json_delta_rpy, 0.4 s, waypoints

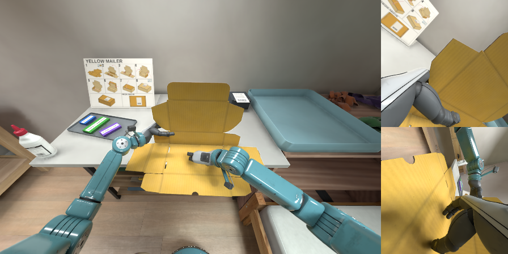R 476 -49 916, 56 -6 -83, 19 98 6, 62, tips 11 9 124, 20 86 125, 4 86 125. L 579 90 1014, 10 -99 -9, -97 -12 19, 64, tips 15 -7 124, 21 -87 125, 4 -85 125. Base. Head 0 42. Camera 131 0 1429, 74 0 -67, 0 -100 0

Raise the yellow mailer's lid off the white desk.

{"right": {"position": {"x": 1.0, "y": -2.8, "z": -9.0}, "rotation": {"roll": -0.5, "pitch": 0.6, "yaw": -0.3}, "grip": 0.67, "thumb": {"thumb_x": 4.0, "thumb_y": -1.8, "thumb_z": 0.5}, "index": {"index_x": 1.0, "index_y": -0.1, "index_z": 0.2}, "middle": {"middle_x": 0.0, "middle_y": 1.0, "middle_z": 0.0}}, "left": {"position": {"x": 63.0, "y": 8.8, "z": -24.4}, "rotation": {"roll": 0.2, "pitch": 0.8, "yaw": 0.5}, "grip": 0.69, "thumb": {"thumb_x": 0.1, "thumb_y": -0.2, "thumb_z": -0.2}, "index": {"index_x": 1.0, "index_y": 0.0, "index_z": 0.0}, "middle": {"middle_x": 1.0, "middle_y": -3.0, "middle_z": 0.0}}, "base": {"forward": 0.1, "left": 0.0, "turn_left": 0.0}, "head": {"pan": 0.1, "tilt": 0.1}}
